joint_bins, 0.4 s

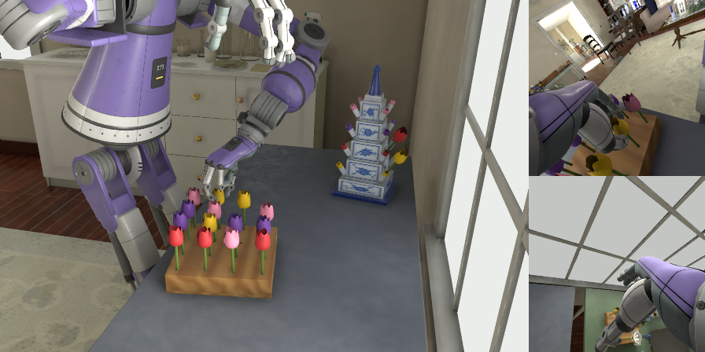R joints 105 64 -53 84 -115 92 -154, 538 -430 526, 0 0 -100, 97 -26 0, 96, tips 15 -12 123, 21 106 124, 4 106 125, -13 107 122. L joints 82 24 -108 105 90 -30 -41, 268 -95 130, -6 -16 -99, 33 93 -17, 24, tips 15 -26 124, 24 -66 126, 6 -65 125, -10 -40 64. Torso joints 495. Base. Camera 836 -944 622, -43 81 -40, 88 47 1

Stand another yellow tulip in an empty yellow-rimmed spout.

128 128 128 128 128 128 128 255 128 128 128 128 128 128 128 128 128 128 128 128 145 132 130 147 127 123 148 58 128 128 128 128 128 128 128 128 128 128 128 128 128 128 128 128
